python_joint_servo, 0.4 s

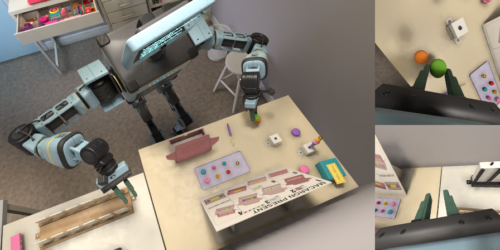R joints 137 84 -91 129 -116 66 51, 531 -380 961, 73 1 -68, 0 -100 -2, 28. L joints 91 61 -54 124 -118 90 88, 512 289 827, 39 -2 -92, 50 -84 23, 36. Torso joints 302. Base. Camera 800 -256 1752, -42 24 -87, 58 81 -6
right.servo_j([2.391, 1.460, -1.587, 2.248, -2.019, 1.144, 0.897])
right.gripper.move(0.028)
left.servo_j([1.585, 1.058, -0.949, 2.169, -2.062, 1.567, 1.541])
left.gripper.move(0.036)
torso.move(0.302)
base.move(0.000, 0.000, 0.000)

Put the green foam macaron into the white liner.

left.servo_j([1.620, 0.862, -0.896, 2.146, -1.869, 1.694, 1.847])
